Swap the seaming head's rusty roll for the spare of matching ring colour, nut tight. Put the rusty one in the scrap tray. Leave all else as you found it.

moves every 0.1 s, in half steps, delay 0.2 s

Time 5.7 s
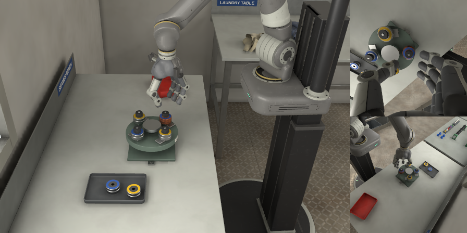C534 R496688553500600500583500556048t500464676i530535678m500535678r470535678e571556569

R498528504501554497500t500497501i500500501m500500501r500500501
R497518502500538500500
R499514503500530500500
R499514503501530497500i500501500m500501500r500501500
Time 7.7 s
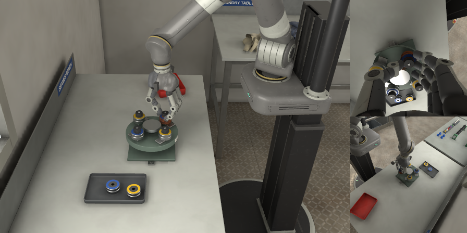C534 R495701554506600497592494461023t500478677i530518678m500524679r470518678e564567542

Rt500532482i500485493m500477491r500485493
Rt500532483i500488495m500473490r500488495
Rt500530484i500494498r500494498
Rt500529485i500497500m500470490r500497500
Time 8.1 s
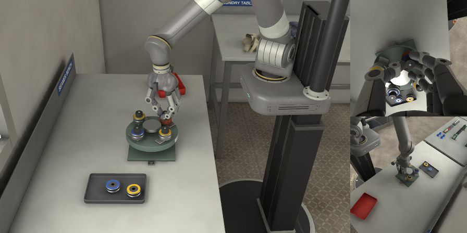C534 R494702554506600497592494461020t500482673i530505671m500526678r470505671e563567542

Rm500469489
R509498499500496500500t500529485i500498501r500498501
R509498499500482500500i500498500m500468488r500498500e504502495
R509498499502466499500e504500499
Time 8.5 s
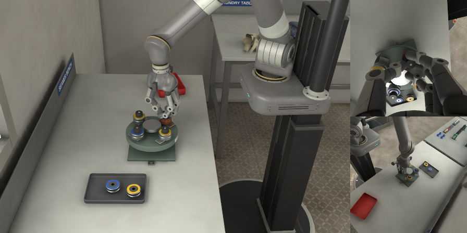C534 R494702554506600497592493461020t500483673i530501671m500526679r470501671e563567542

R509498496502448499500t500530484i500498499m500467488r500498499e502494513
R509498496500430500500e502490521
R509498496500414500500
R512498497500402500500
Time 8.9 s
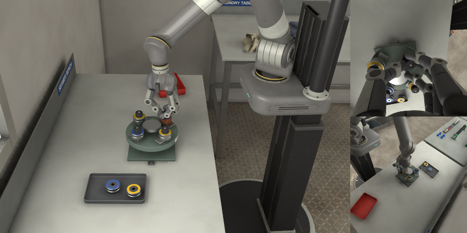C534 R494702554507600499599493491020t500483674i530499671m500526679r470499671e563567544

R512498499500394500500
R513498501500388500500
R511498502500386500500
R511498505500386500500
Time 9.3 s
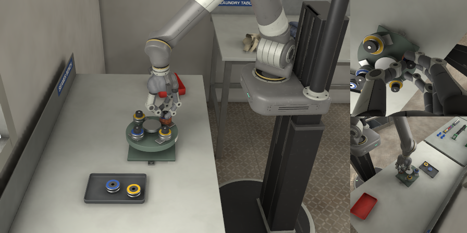C534 R495702553506600504579493561020t500483674i530498670m500526679r470498670e563564549

R510498508500388500500
R507498510498388501500
R505498511498386501500t500529485m500466486
R502498511500388500500
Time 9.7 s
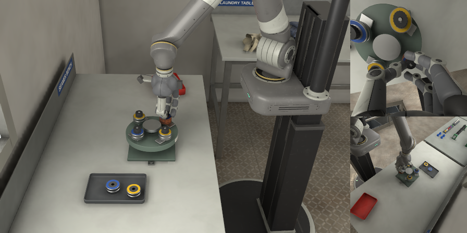C534 R496702553501600507505493600020t500484673i530498670m500527680r470498670e564561556

R499498510500392500500
R497498509498396501500
R495498511498400501500
R491498508500404500500
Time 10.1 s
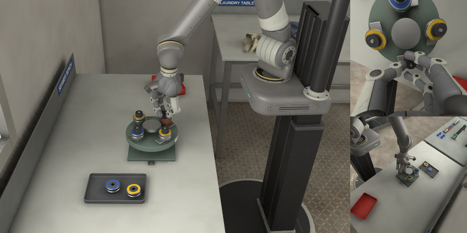C534 R497702553495600505429493570020t500484674i530498670m500527679r470498670e565559564

R490498507500406500500
R489498505498408501500t500528485i500501500r500501500
R488498503498410501500
R488498501500410500500
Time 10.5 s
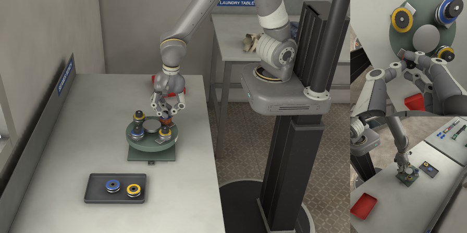C534 R497702555493600501400493505020t500483674i530498670m500527679r470498670e565558570

R488498501500408500500
R489498498498408501500
R488498496498406501500
R489498495500404500500
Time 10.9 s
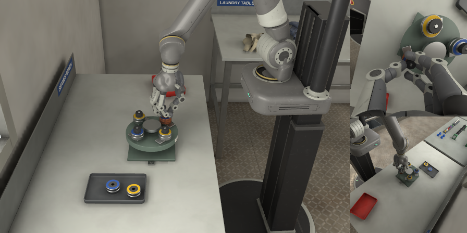C534 R497702556495600496420493441020t500483674i530499670m500526679r470499670e563558576

R490498492500402500500
R492498491500402500500
R493498490501400502500
R495498489501398502500i500499500m500465485r500499500
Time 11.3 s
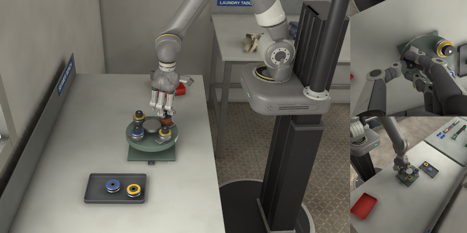C534 R496702556499600493479493402020t500483674i530499670m500526679r470499670e559560581

R498498487500394500500
R499498488500392500500
R502498489500392500500
R505498489500388500500
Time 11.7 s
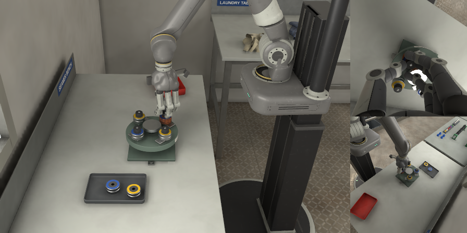C534 R494702556504600494554493416020t500483674i530499670m500526679r470499670e555562585

R508500490500398500500
R509498492500418500500t500527487i500501500m500470488
R508498494500446500500t500513495i500501500m500483495
R509500496500472500500t500500499i500501500m500500501
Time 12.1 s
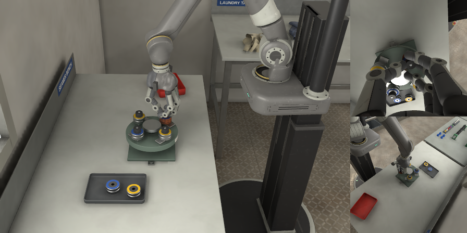C534 R494701554506600498597493479020t500483674i530498670m500526679r470498670e552563589

R508500497501506502500t500499500i500501500m500502500r500502500
R506500501502542506500t500498499i500503500m500503499r500503500
R504500502503570508500t500498499i500504500m500504499r500505500
R505500504503586508500t500492500i500518504m500507499r500518504
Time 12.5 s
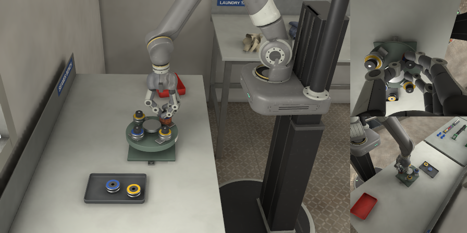C534 R494701554505600499599494488024t500480675i530499670m500527680r470499670e553563588

R507500503503594505500t500488501i500523506m500505500r500523506
R506498501502600503500t500487501i500521506m500501499r500521506
R500498500501604502500t500494501i500514504m500497500r500514504
R500500500500604500500t500499500i500508502r500508502
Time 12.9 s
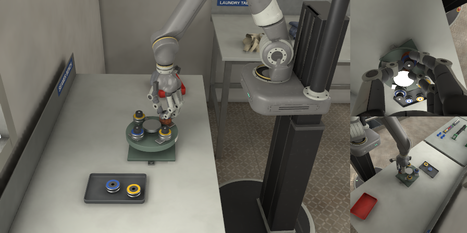C534 R496701554500600500570500429039t500471675i530518675m500533679r470518675e558560583

R500500500500602500500t500502500
R500500500500602500500m500499500r500503501
R502500499500604500500
R501500502500604500500
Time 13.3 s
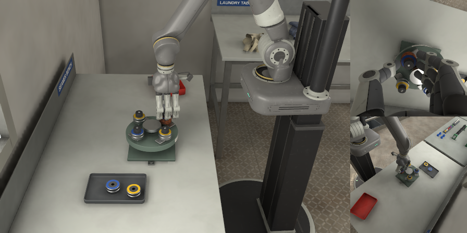C534 R496701554500600500498500400039t500467675i530528678m500530679r470528678e559560578

R501500502500604500500
R502500499500604500500i500501501
R502500499500602500500
R502500499500602500500i500501500
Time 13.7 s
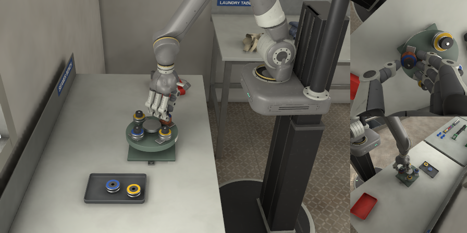C534 R496701555500600500427500432039t500468675i530528678m500530679r470529678e560560574

R500500500500602500500
R500498500500602500500
R501500497498604501500
R499500498498604501500e507500474
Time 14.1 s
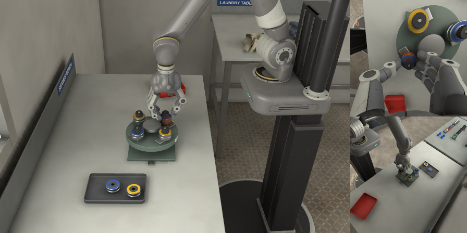C534 R496701554500600500400500505039t500468675i530530678m500530679r470529678e561560570

R500500500500604500500
R499500498500606500500
R500500500500608500500
R500500500500608500500
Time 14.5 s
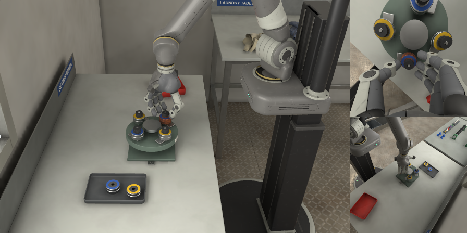C534 R496701554500600500435500576039t500468675i530530678m500530679r470529678e562560564

R500500500500608500500
R498500501500608500500
R498500501500608500500
R500500500500608500500
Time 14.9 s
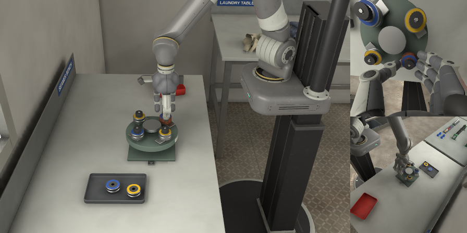C534 R496701554500600500513500599039t500468675i530530678m500530679r470529678e564561559

R500500500500608500500
R500500500500610500500
R498500501501612497500
R497500502501614497500
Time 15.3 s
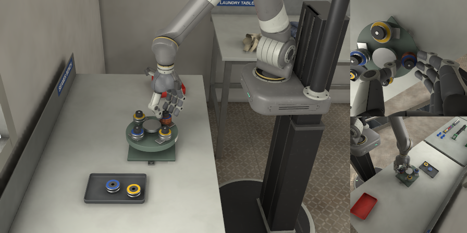C534 R495701554500600500582500557039t500468675i530530678m500530679r470529678e565562552

R497500502501604497500t500507500i500493500m500491499r500492500e504520452
R498500501499584496500t500511500i500489500m500487499r500488500e504528437
R498500501499558496500t500511501i500489501m500493500r500493500e504530440
R497500499501526497500t500504500i500495500m500500499r500494499
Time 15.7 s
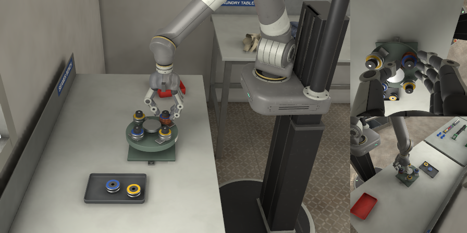C534 R495701555502600499598498478032t500471675i530527678m500526678r470526678e566567541

R498500501500506500500t500503499i500498499m500495498
Rt500516493i500492497m500486496r500490497
Rt500528486i500486494m500479493r500485494
R500500500500492500500t500529485i500486494m500478492r500486494
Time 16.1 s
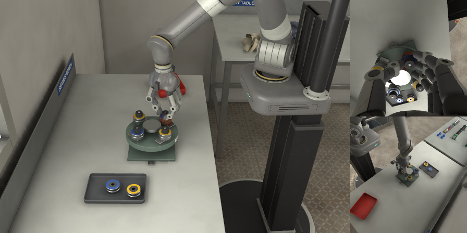C534 R495701555503600498592497460024t500477676i530519678m500525678r470518678e566569537

R500500500500478500500t500527487i500491496m500477492r500490496e502504492
R503498498500450500500t500523490i500497500r500497500
R505498497501414502500t500519491i500501501r500501501
R505498497500392500500t500517493i500503502m500477493r500503502
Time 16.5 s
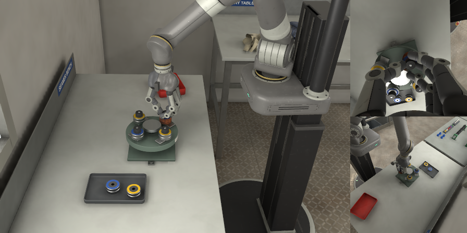C534 R494702555503600499596497472021t500483674i530505672m500527679r470503672e566569537

R505498497500384500500t500514494i500504502m500481495r500504502
R505498497501382502500t500513495i500504502r500504502
R506498498501382502500t500511495i500504501m500483495
R506500501500382500500t500510496i500503501m500482495r500503501
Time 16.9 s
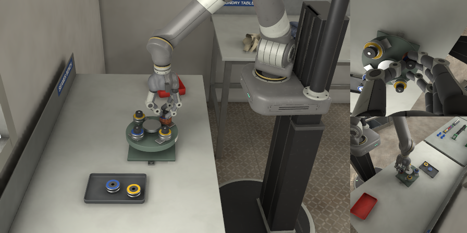C534 R494701554503600501587497550021t500482674i530507674m500527679r470506674e565565546

R504500499500382500500t500509497i500503501r500503501
R504498502498384501500m500483495
R504498502498386501500t500510496i500500501m500482495r500501500
R503500501500390500500m500483495
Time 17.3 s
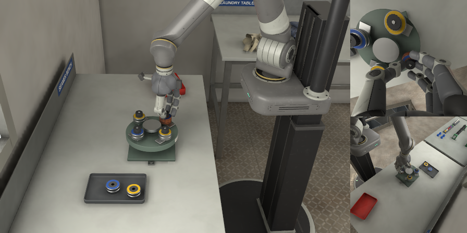C534 R496701553501600503515497599022t500481675i530511675m500526679r470509675e565562555

R501500502500394500500t500511496
R501500502500396500500t500510497
R501500502500396500500t500509497i500501500m500484496r500500501
R499500503500398500500t500508497m500485496r500501501
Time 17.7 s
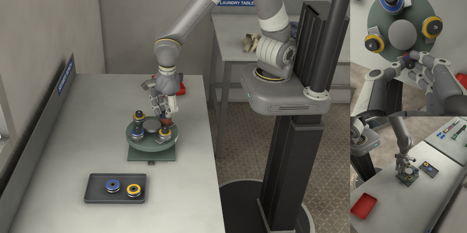C534 R496701554498600503437497577022t500480675i530511676m500526679r470510675e565560561

R499500503500400500500i500502500m500487496
R499500503499400498500t500507497r500501500
R498500501499402498500t500506498m500486496
R498500501500402500500i500501500
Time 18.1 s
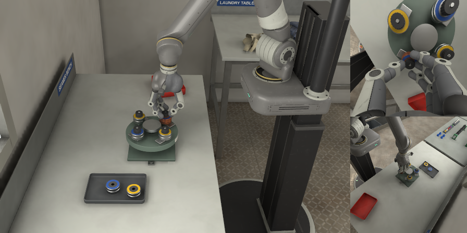C534 R497701554497600501401497510022t500480675i530512676m500525679r470510676e564559567

R498500501500404500500t500509497
R498500501500404500500t500511496i500499500m500486496r500499500
R498500501500404500500
R498500501500402500500
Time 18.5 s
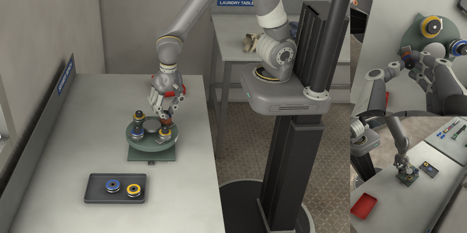C534 R496701555497600498420497440022t500479676i530513676m500524679r470511676e563559572

R498502501499402498500
R497500499499400498500
R497500499500400500500t500509497r500501500
R497500499501400502500e489504509
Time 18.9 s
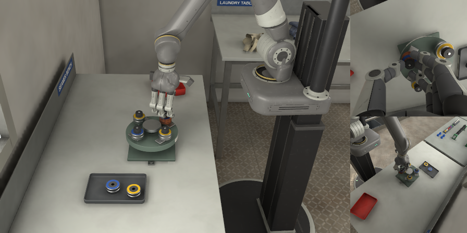C534 R496701555500600497484497401022t500479675i530512676m500525679r470510676e560559577

R497500499500398500500t500508497i500501500
R496500498500396500500
R498500497500394500500m500487496
R498500497500392500500t500509497m500486496
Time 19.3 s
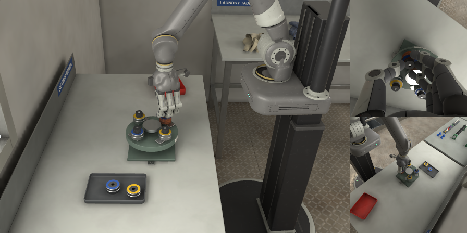C534 R495701555502600497558497419022t500479675i530512676m500525679r470511676e558560580

R498502497500404500500
R499500498500424500500t500508497i500499500m500488496
R499500498500452500500t500503499i500499500m500495499
R499500498501478502500t500499500i500501500m500501500
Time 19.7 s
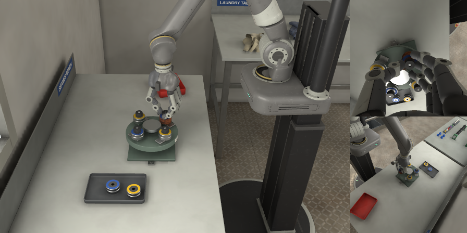C534 R495701554503600499598496481022t500479675i530513676m500525679r470511676e555561584

R500500500499514503500t500498500i500503500m500502500r500502500
R503500501499550503500t500496500i500504500m500502500r500504500
R506500501501576504500t500495500i500505500m500503499r500505500
R506500501502592503500t500490500i500512501m500506499r500514501
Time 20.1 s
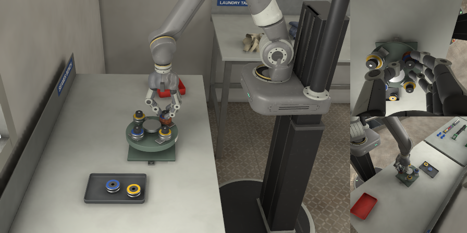C534 R495701554502600499599498486026t500478676i530514676m500527680r470512676e556561583

R503500501501598502500t500492500i500512502m500503499r500514502
R500500500500602500500t500495500i500510501m500501499
R500500500500602500500i500505501m500498499r500506501
R501500502500602500500
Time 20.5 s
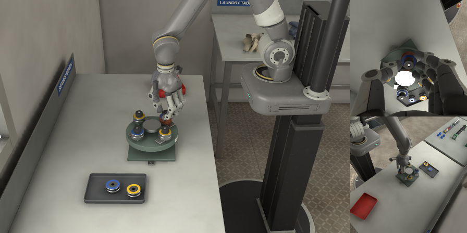C534 R495701554500600500566500425039t500469676i530525677m500531679r470525677e559560579

R503500501500604500500i500501500m500499500
R502500499500604500500i500501500
R502500499500604500500
R501500502499604498500
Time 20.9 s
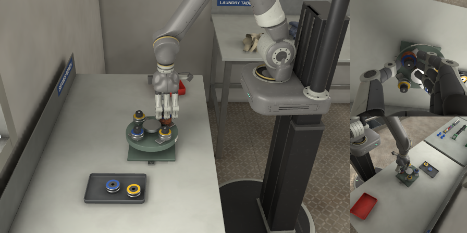C534 R496701554500600500492500400038t500469676i530529678m500530678r470529678e560559575

R501500502499604498500
R500500500500602500500
R501500497500602500500
R502500499500602500500
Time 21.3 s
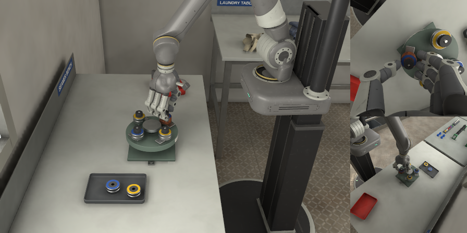C534 R496701555500600499423500437038t500469676i530529678m500530678r470529678e561559571

R500500500500604500500
R500500500500604500500
R502500499500602500500
R502500499500604500500
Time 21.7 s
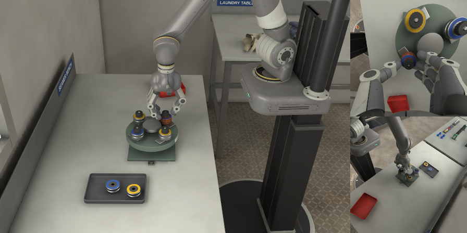C534 R496701554500600500401500511038t500469676i530529678m500530678r470529678e562560567

R500500500500606500500
R497500499500606500500
R499500498500606500500
R499500498500608500500
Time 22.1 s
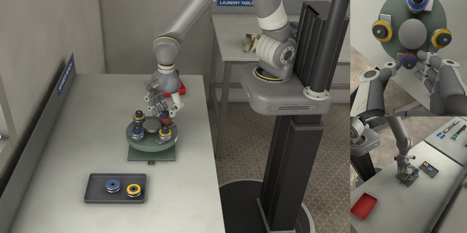C534 R496701554500600500440500580038t500469676i530529678m500530678r470529678e563560562

R500500500500608500500
R498500501500608500500
R498500501500610500500e509508463
R498500501500612500500
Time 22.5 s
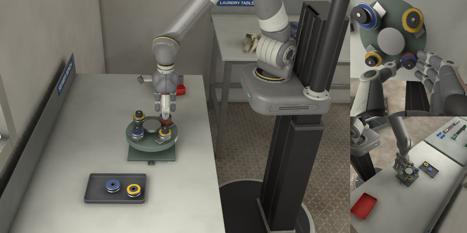C534 R496701554500600500519500598038t500469676i530529678m500530678r470529678e564561556

R500500500500612500500
R500500500500612500500
R498500501502614499500
R498500501501612497500t500502500i500498500m500497500r500498500
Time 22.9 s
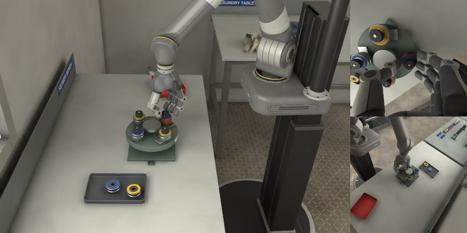C534 R495701554500600499587500549038t500469676i530529678m500530678r470529678e566564548

R497500502499596496500t500511500i500490500m500489500r500490500e502530438
R498500504499576496500t500506498i500497499m500497499r500497499e502542424
R498500501501546497500t500501500i500499500m500499500r500499500
Rt500504500i500496500r500496500e500514478
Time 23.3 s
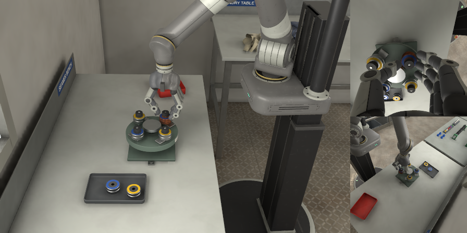C534 R495701555502600499596498473029t500473676i530524678m500525679r470524678e567570534

Rt500503501i500497501r500497501
Ri500496501r500496501
Rt500504500i500496500r500496500
Rt500513495i500493497m500491497r500493497
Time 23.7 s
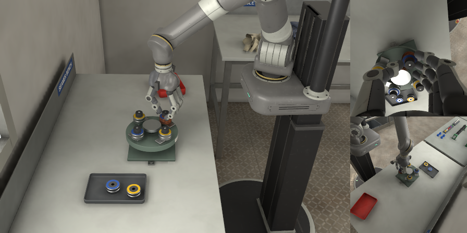C534 R495701555503600499592497460026t500477676i530522678m500526678r470521678e567572531

R500500500500488500500t500526487i500486494m500484494r500487494e501504497
R500500500500470500500t500531483i500485493m500480493r500485493e501504494
R502500496500438500500t500527485i500490496r500490496
R504498495500404500500t500526487i500494499m500477493r500494499
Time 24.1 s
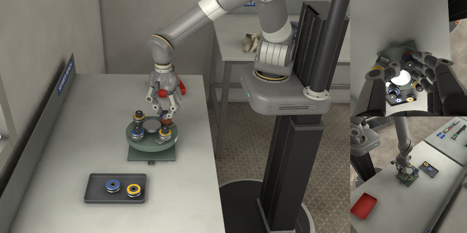C534 R494701555503600499594497467021t500482674i530511674m500526678r470511674e567572530

R505498497500386500500t500524489i500498501r500498501
R508498497500384500500t500522490i500500501m500477493r500500501
R508498497500384500500t500520491i500502501m500478494r500502501
R507498500498384501500t500516493i500504501m500482495r500504501
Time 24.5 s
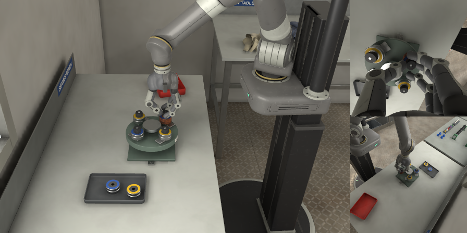C534 R494701554503600501592497538020t500484674i530504673m500527678r470504672e566567540

R508498502498382501500t500513495i500505502m500484496r500505502
R507498503500382500500t500511496i500505502r500505502
R505500504500384500500t500511496
R505500504498384501500t500510496i500503501m500485496r500503501
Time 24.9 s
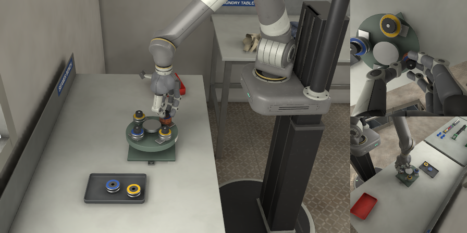C534 R495701553501600503528497596021t500483674i530508674m500527678r470508674e566563549

R503498505498384501500t500512496i500501501m500484496r500501501
R501500504500388500500t500511496
R501500504500392500500m500485496
R501500504500394500500t500510496m500487496
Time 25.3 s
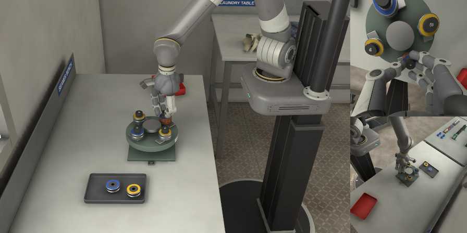C534 R496701553498600502445497583021t500482675i530511675m500526679r470511675e565560558

R498500504498398501500t500509497i500501500m500488497r500501500
R498500504498398501500t500508497i500502500
R498500504500400500500r500502501
R497500502500400500500t500507498
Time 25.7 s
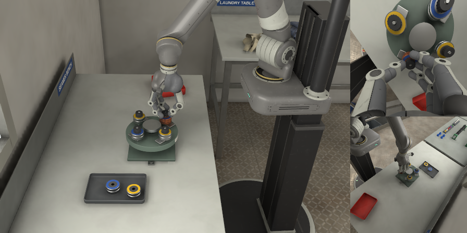C534 R497701554497600500402497519022t500481675i530511676m500526679r470511676e565559565

R496500501500402500500t500508497
R496500501500402500500m500488497
R496500501500402500500
R496500501500402500500
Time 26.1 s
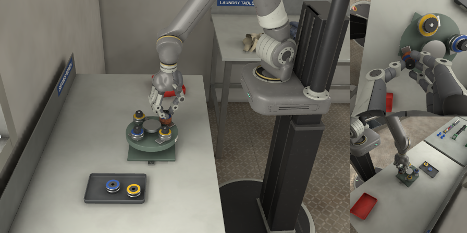C534 R497701555497600498416497446022t500480676i530513676m500526679r470512676e563559570

R496500501500400500500e491502511
R496502498500398500500
R496502498500398500500
R496500498500400500500
